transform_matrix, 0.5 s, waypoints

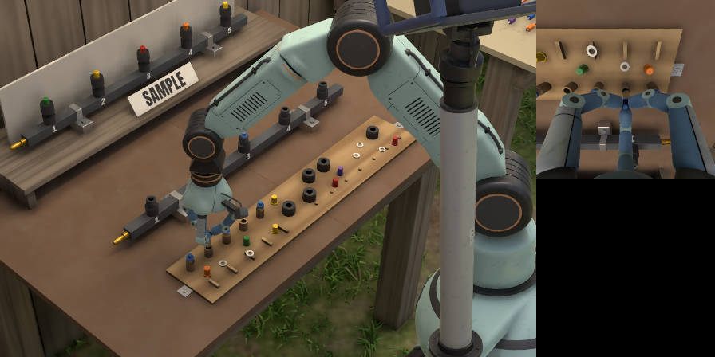R 419 263 866, 0 0 -100, 50 87 0, 10, tips 0 -13 133, 11 6 133, -11 7 133. Base. Camera -495 1148 2109, 49 -57 -65, -75 -66 2
matrix: -0.867 0.498 -0.001 0.419 0.498 0.867 0.004 0.263 0.002 0.003 -1.000 0.866; gripper: 0.010; thumb: 0.000 -0.013 0.133; index: 0.011 0.006 0.133; middle: -0.011 0.007 0.133
base: 0.000 0.000 0.000

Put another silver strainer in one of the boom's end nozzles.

matrix: -0.867 0.498 -0.001 0.536 0.498 0.867 0.003 0.277 0.002 0.003 -1.000 0.928; gripper: 0.000; thumb: 0.000 -0.010 0.131; index: 0.008 0.004 0.130; middle: -0.008 0.004 0.130
